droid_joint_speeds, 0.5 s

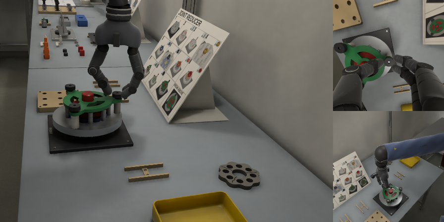R joints -8 127 17 120 -75 34 167, 557 -504 119, 0 0 -100, 83 -56 0, 24, tips 0 -24 176, 15 22 177, -15 21 177. Torso joints 410. Base. Camera 141 -1259 450, 56 72 -41, 81 -58 8

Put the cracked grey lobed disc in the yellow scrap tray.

[0.10, 0.14, -0.11, -0.04, 0.08, 0.13, -0.04, 0.77, 0.000, -0.004, 0.000, 0.000, 0.007, 0.002, 0.000, 0.010, 0.001, 0.000, 0.000, 0.000, 0.000]
